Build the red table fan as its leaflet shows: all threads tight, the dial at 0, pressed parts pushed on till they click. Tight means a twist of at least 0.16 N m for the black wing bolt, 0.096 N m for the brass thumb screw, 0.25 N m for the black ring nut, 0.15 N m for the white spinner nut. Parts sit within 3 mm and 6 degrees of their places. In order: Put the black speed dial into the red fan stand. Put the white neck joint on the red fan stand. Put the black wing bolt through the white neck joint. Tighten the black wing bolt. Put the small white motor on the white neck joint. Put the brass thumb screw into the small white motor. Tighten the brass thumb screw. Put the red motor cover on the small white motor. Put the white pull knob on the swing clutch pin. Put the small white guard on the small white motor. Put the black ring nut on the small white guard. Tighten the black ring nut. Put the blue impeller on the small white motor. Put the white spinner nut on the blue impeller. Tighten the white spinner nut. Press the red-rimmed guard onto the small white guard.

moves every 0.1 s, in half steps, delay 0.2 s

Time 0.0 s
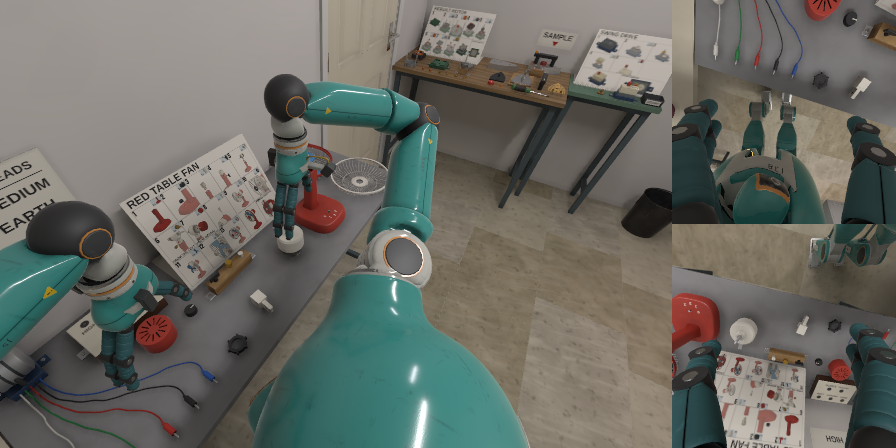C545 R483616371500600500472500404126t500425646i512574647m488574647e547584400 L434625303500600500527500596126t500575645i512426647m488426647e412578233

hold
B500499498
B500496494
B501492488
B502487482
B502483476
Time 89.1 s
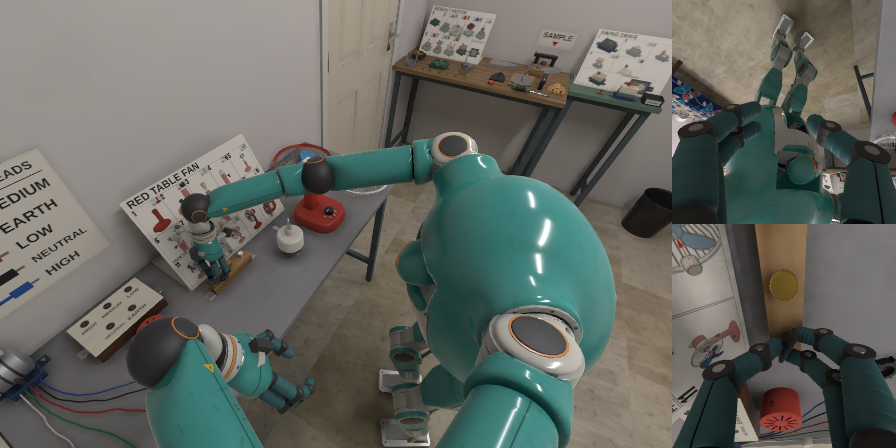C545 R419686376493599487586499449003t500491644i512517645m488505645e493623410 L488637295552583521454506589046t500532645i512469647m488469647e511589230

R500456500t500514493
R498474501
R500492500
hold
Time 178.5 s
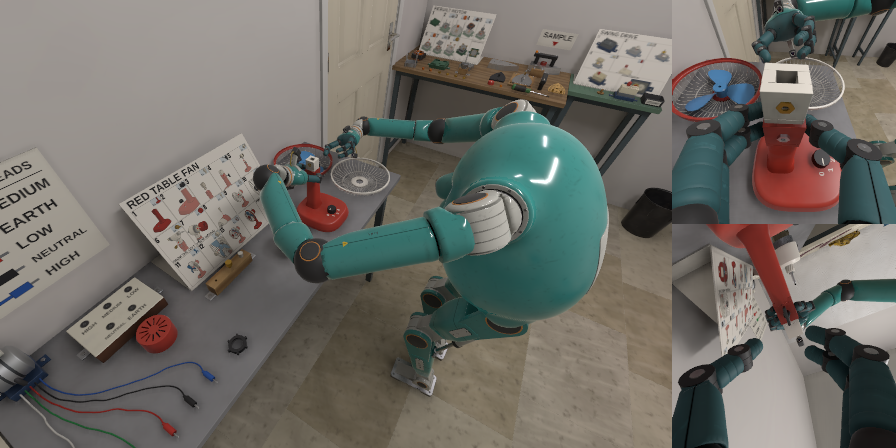C545 R503660490448500414580466451043t500469645i512529647m488529647e605652518 L486658458546547575586500448030t500524645i512477646m488477646e495633348

R490500483506500508500t500504500i500495500m500494500
R480500465510498517500
R476500458513498521500t500505500i500495500
R478500459513500521500t500501500i500499500m500499500
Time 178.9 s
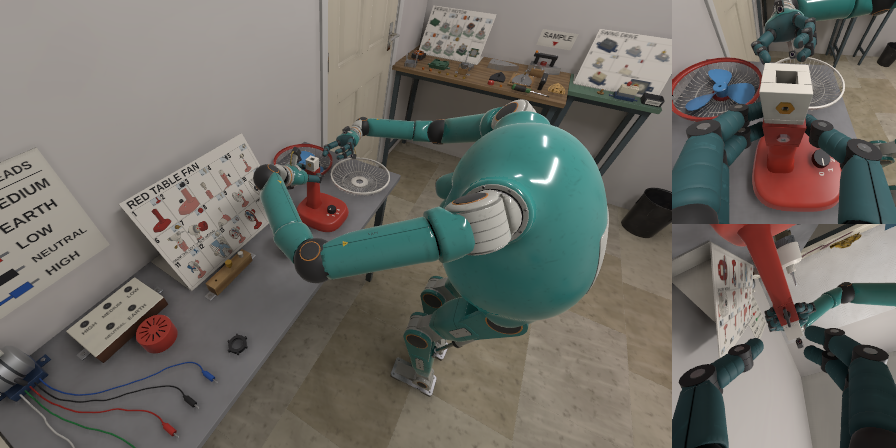C545 R501660486449500414583473451036t500472645i512526646m488525647e603653517 L486658458545547575586500448030t500524645i512477646m488477646e495633348

R478500459513500521500t500506499i500496499m500495499
R479500461511498519500t500502500i500498500m500499500
R488500477507498512500t500504499i500496499m500496499
Rt500499501i500500501m500501500
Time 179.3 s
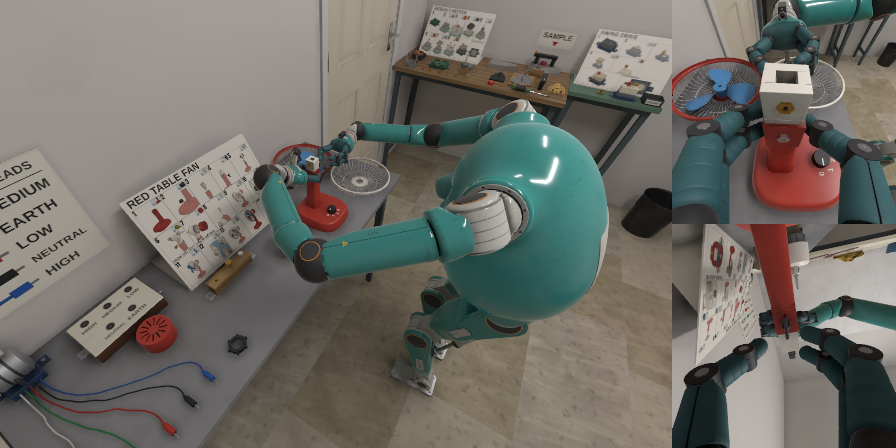C545 R495660476450500413586492450028t500477645i512523646m488522646e599655513 L486658458546547575586500448030t500524645i512477646m488477646e494633348

hold
hold
R490500483500502500500
R481500467 Li500520494m500521492
R481500467
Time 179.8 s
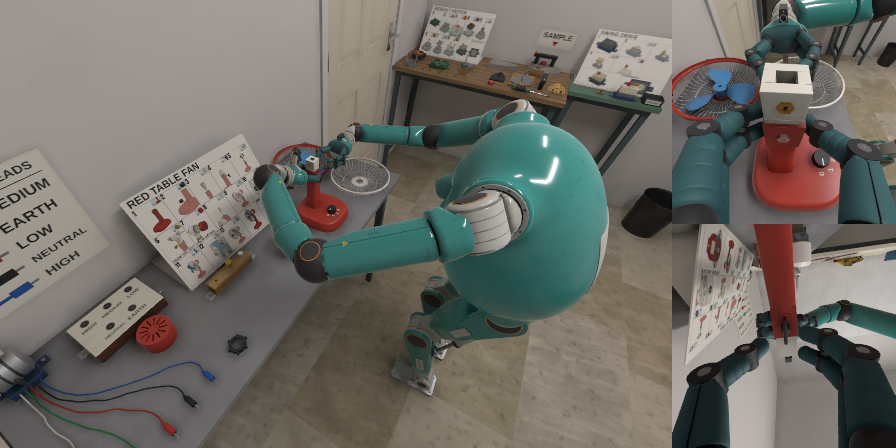C545 R495660475450500414586493450030t500476646i512523647m488522646e598655512 L486658458545547575586500448030t500524645i512477646m488477646e494633348

R484500475
R489500481
R491500484
R495500489
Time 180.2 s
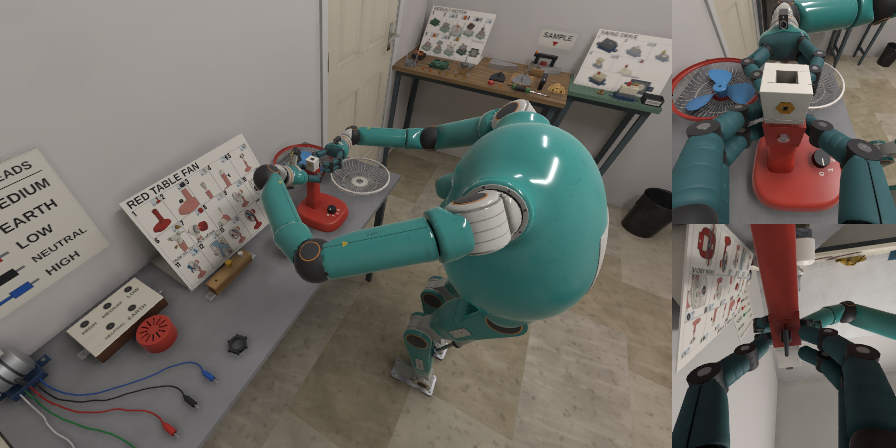C545 R491659469449500414586493449030t500476646i512523647m488522646e595656510 L486658458546547575586500448030t500524645i512477646m488477646e494633348

hold
hold
Rt500505500i500495500m500496501
Rt500506500i500494500m500496501
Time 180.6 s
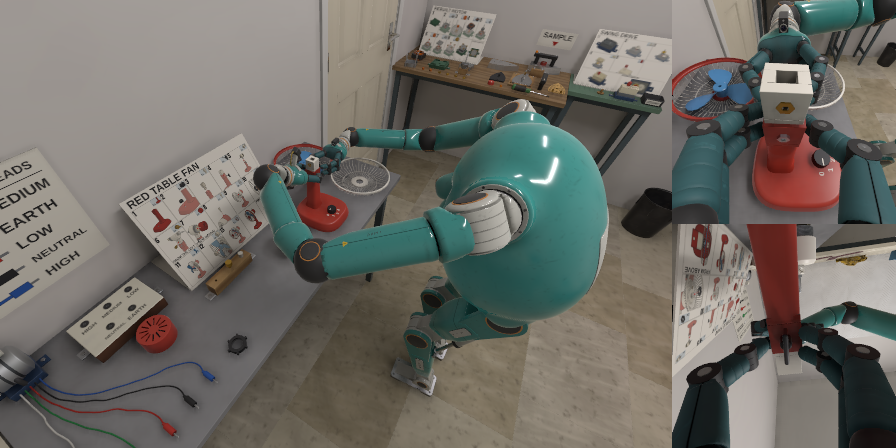C545 R490659467449500414586493450030t500476646i512523647m488522646e594656509 L486658458546547575586500448030t500524645i512477646m488477646e494633348

Rt500506500i500494500m500495500
Rt500506500i500494500m500494500
Rt500506500i500494500m500494500
Rt500506500i500494500m500494500
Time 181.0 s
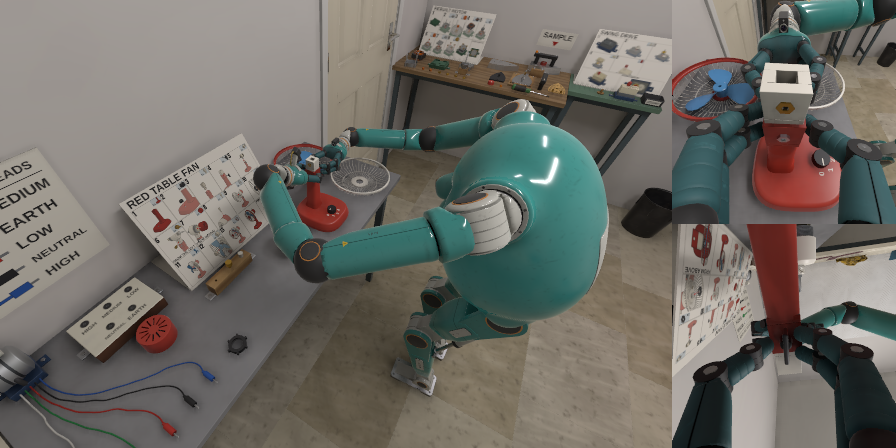C545 R490659467449500414586493449017t500482646i512517647m488517647e594656510 L486658458546547575586500448030t500524645i512477646m488477646e494633348

Rt500506500i500494500m500494500
Rt500506500i500494500m500494500
Rt500501499i500498499m500494499
Rt500506497i500494497m500495497
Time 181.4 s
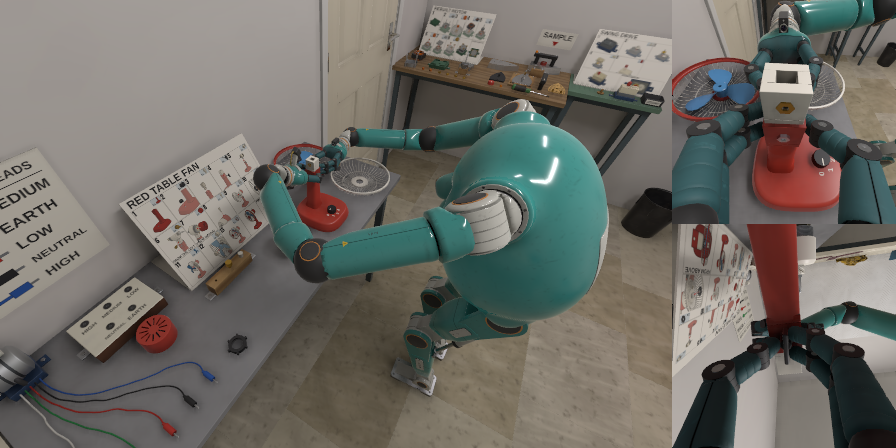C545 R490659467449500414586493449005t500489646i512511648m488511648e594656510 L486658458546547575586500448030t500524645i512477646m488477646e494633348

Rt500516492i500487494m500488494
Rt500525486i500480490m500482490
Rt500526485i500479490m500480490
hold
hold
Rt500524486
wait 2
R500500503492500486500
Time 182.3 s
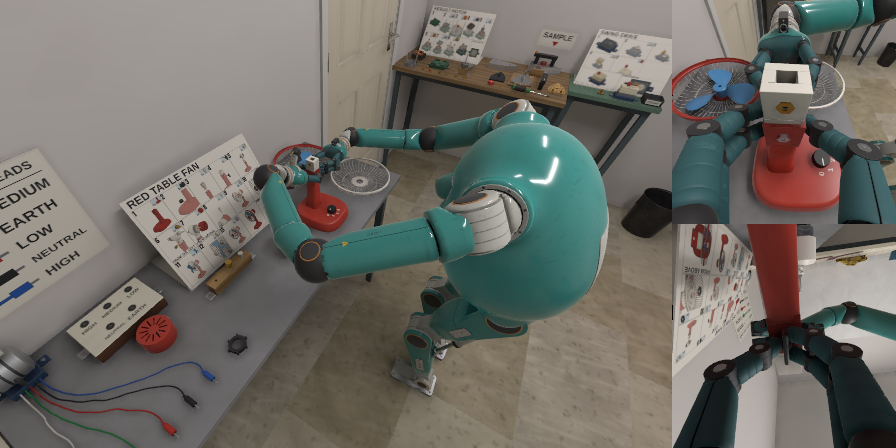C545 R490659467449500414586493450002t500490645i512510647m488510646e594656509 L486658458546547575586500448030t500524645i512477646m488477646e494633348

R500502503483500470500
R501502502480500465500
R501502502481500467500
R501500502489500478500
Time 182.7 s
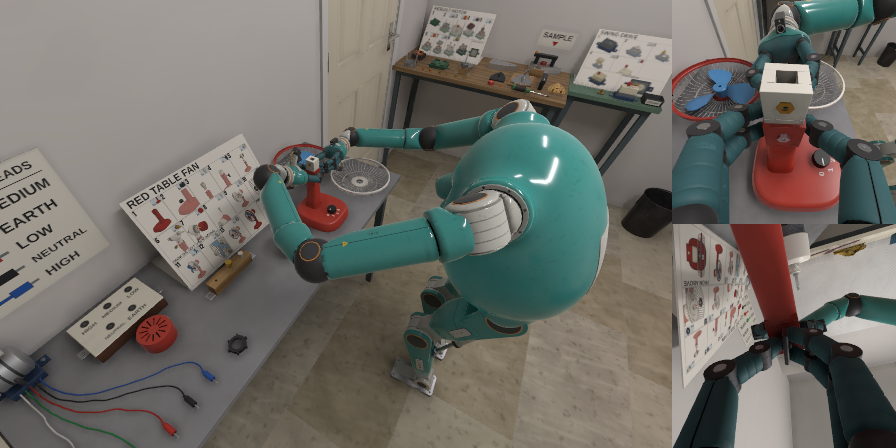C545 R490660467449500414582470452002t500490645i512509647m488510646e594655510 L486658458546547575586500448030t500524645i512477646m488477646e495633348

R501500502496500491500
hold
hold
R501502502485500473500
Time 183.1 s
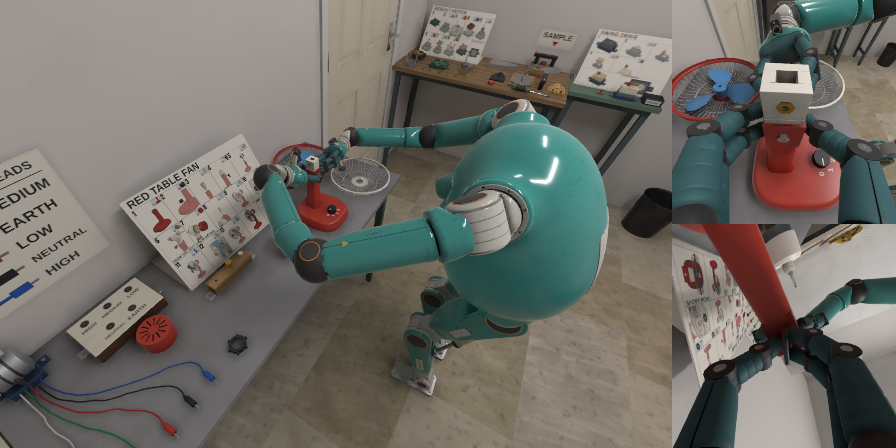C545 R490660467449500414580463453002t500490645i512509647m488510646e594654511 L486658458546547575586500448030t500524645i512477646m488477646e495633348

R501502502468500446500
R501502502464500437500
R501502502466500440500
R501502502478500464500
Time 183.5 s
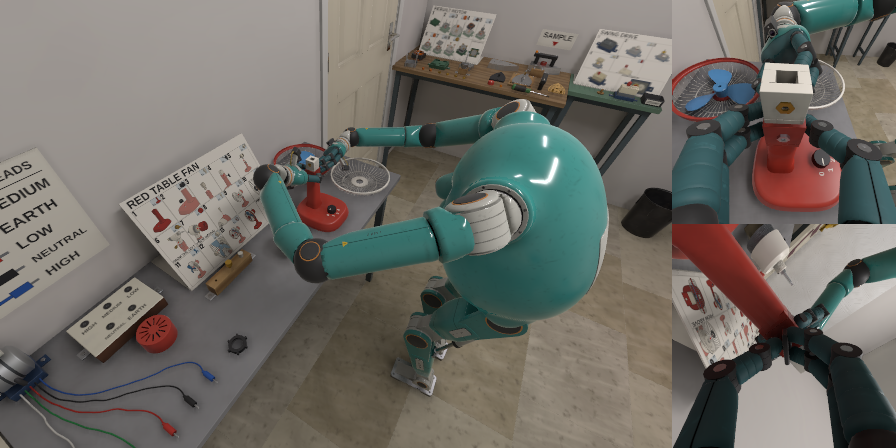C545 R490660467449500414563432463002t500490645i512509647m488510646e594652512 L486658458546547575586500448030t500524645i512477646m488477646e495633348

R501500502493500488500
Li500519494m500522491
hold
R501502502498500497500
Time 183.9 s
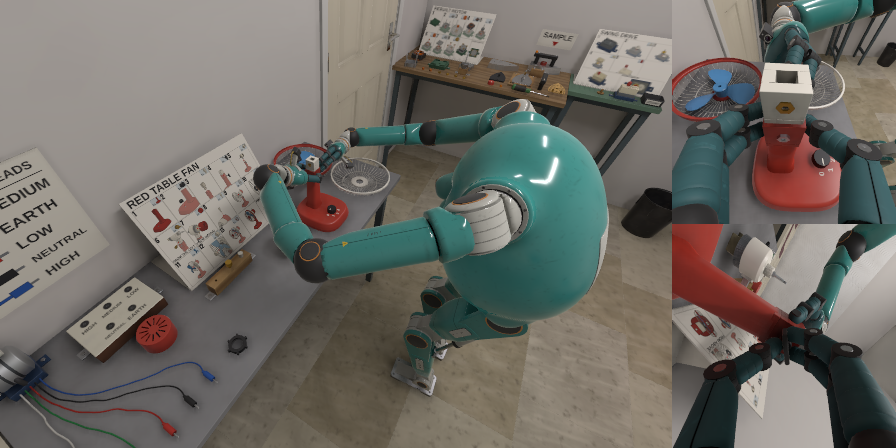C545 R490660467449500414551419470002t500490645i512509647m488510646e595651513 L486658458546547575586500448030t500524645i512477646m488477646e495633348

R501502502484500475500
R501502502470500450500
R503502500464500437500
R503502500466500440500
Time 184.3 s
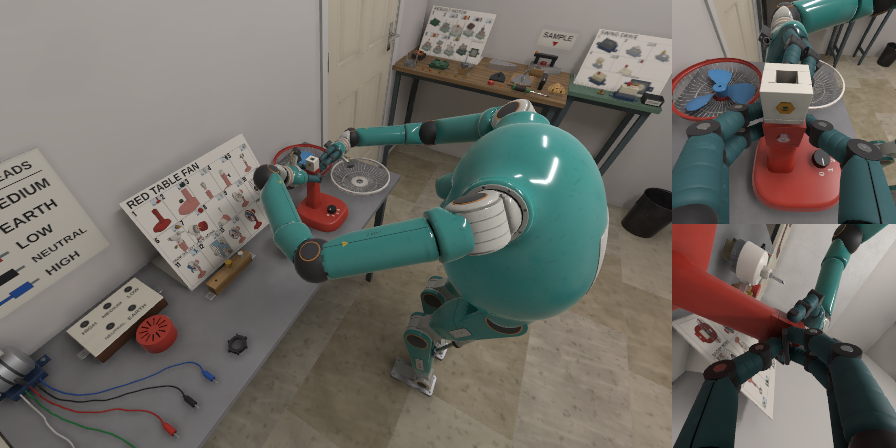C545 R490660467449500414528406483002t500490645i512509647m488510646e594650514 L486658458546547575586500448030t500524645i512477646m488477646e494633348

R501500502480500463500
hold
R501500502499500498500
hold
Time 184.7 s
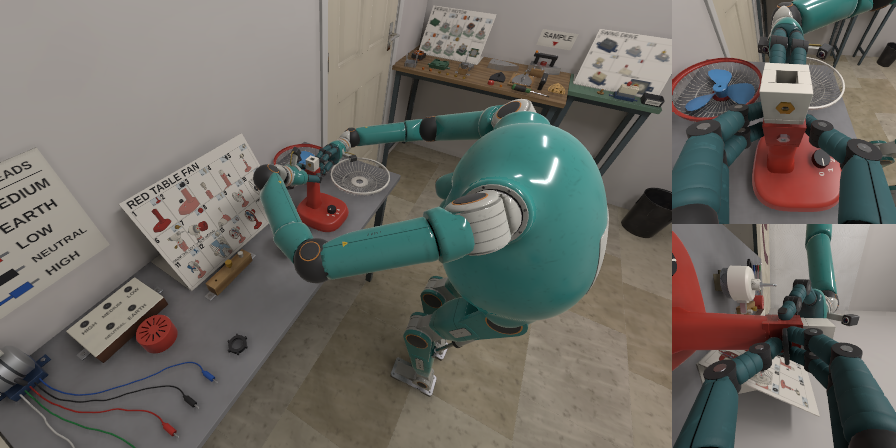C545 R491660467449501414506400496002t500490645i512509647m488510646e595648516 L486658458546547575586500448030t500524645i512477646m488477646e494633348

R501500502498500497500
R501500502485500473500
R503500500470498450500
R503500500465498439500
R503500500466500440500
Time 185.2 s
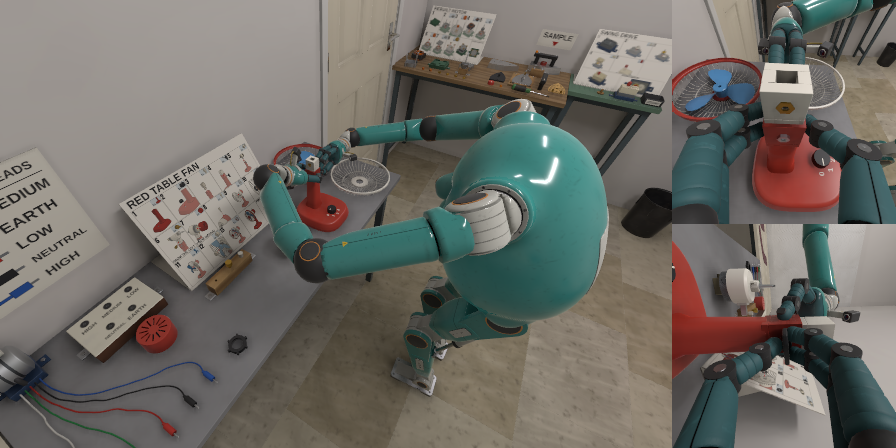C545 R491660467449500414487401508002t500490645i512509647m488510646e594646516 L486658458546547575585500448030t500524645i512477646m488477646e494633348

R503500500477500462500
hold
hold
R503500500485500473500
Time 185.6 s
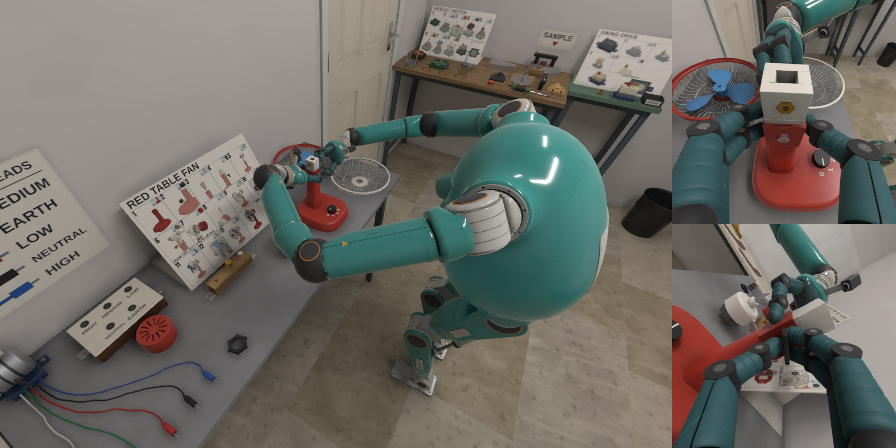C545 R491660467449500414460412524002t500490645i512509647m488510646e594644517 L486658458546547575585500448030t500524645i512477646m488477646e495633348

R503500500470500445500
R503500500464500437500
R502500499465498442500
R503500500478498464500
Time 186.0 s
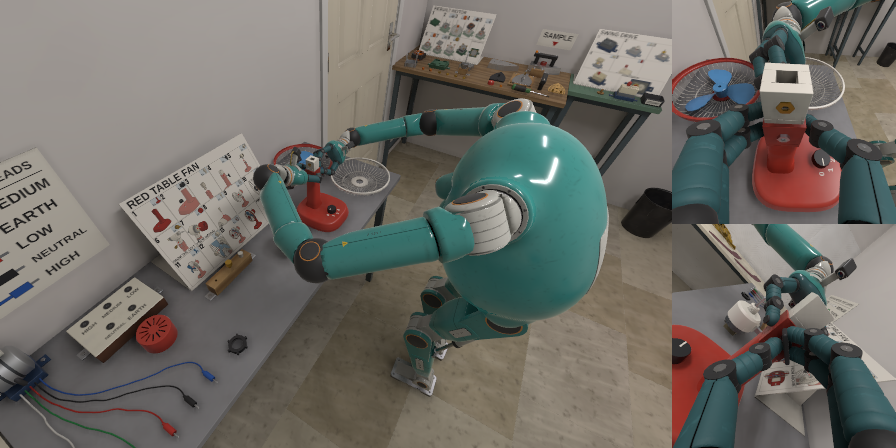C545 R491660467449500414439429536002t500490645i512509647m488510646e594641519 L486658458546547575585500448030t500524645i512477646m488477646e495633348

R501500502493500488500
hold
hold
R501500502485500473500
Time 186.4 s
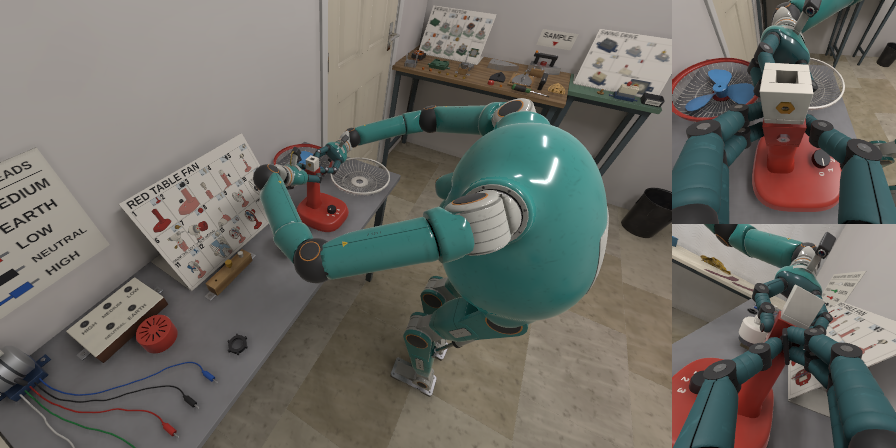C545 R491660467449500414426450544002t500490645i512509647m488510646e593640519 L486658458546547575585500448030t500524645i512477646m488477646e494633348

R503500500468500446500
R503500500464498437500
R500500500466498440500
R500500500478500464500
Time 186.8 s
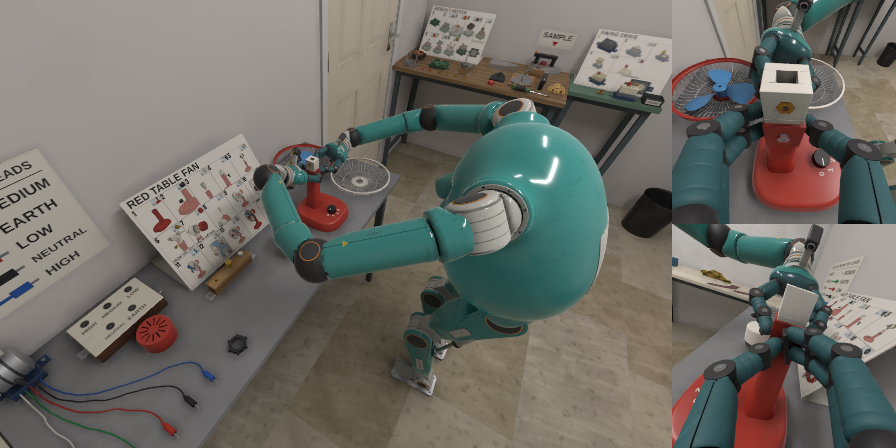C545 R491660467449500414415484550002t500490645i512510647m488510646e593637520 L486658458546547575585500448030t500524645i512477646m488477646e494633348

R501500502493500488500
hold
R501500502500500500500
R501500502496500495500
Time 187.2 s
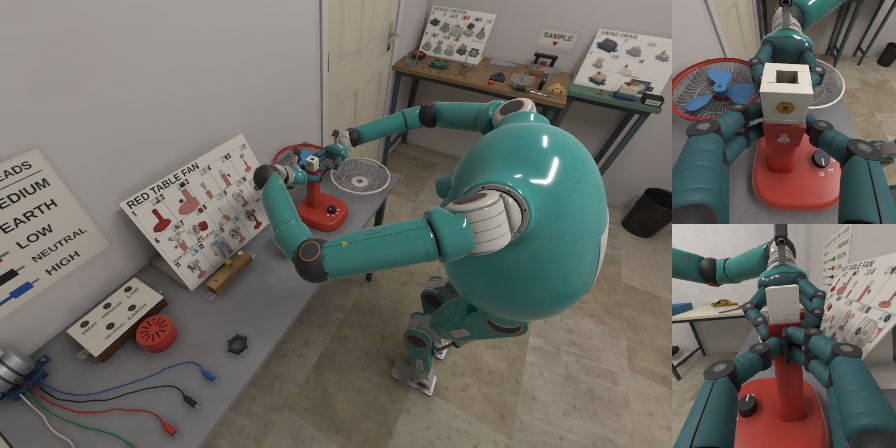C545 R491659467449500414414503551002t500490645i512509647m488510646e592636520 L486658458546547575585500448030t500524645i512477646m488477646e494633348

R500500500484500472500
R502500499472500451500e486466505
R502500499470498450500e478446504
R502500499474498455500e469434498
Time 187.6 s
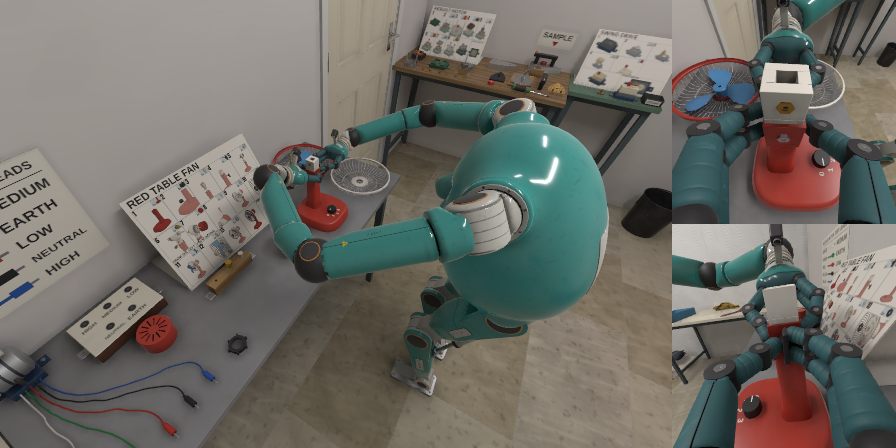C545 R491659467449500414416519550002t500490645i512509647m488510646e591632521 L486658458546547575585500448030t500524645i512477646m488477646e495633348

R502502499478500459500e461426491
R500502500485500473500e468444491
hold
hold
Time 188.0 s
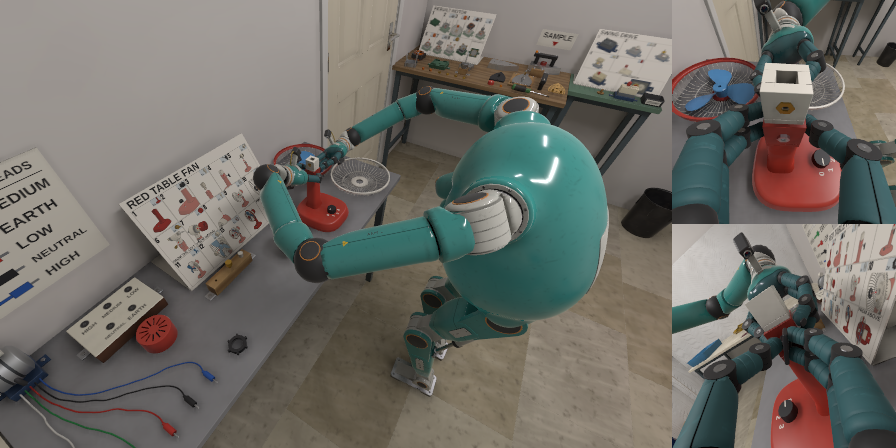C545 R491659467449500414428554543002t500490645i512509647m488510646e584619520 L486658458546547575585500448030t500524645i512477646m488477646e495633348

hold
R500502500500500500500t500515493i500487495m500488495
Rt500503499i500498499m500498499
Rt500499500i500501500m500501500
Rt500498500i500503500m500502500
R500502500499500498500t500497500i500503500m500503500
Rt500494500i500507500m500506500
